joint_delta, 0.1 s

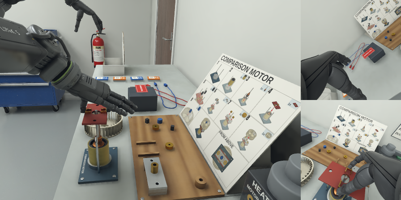R joints 117 47 -113 135 58 -60 109, 445 -71 1027, 2 35 -94, 100 -5 0, 81, tips 16 2 105, 18 63 106, 4 129 86, -15 121 82, -32 105 69. L joints 43 115 -20 118 107 -67 19, 383 421 1169, 0 0 -100, -100 0 0, 81, tips 13 10 103, 18 -89 104, 3 -90 105, -11 -90 102, -24 -88 86. Torso joints 704. Base. Camera 487 -562 1266, 16 90 -40, 99 -16 4

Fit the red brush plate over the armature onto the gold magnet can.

R453497483502429503529486t500504501i500496499m500500501r500499500l500500501 B500500500
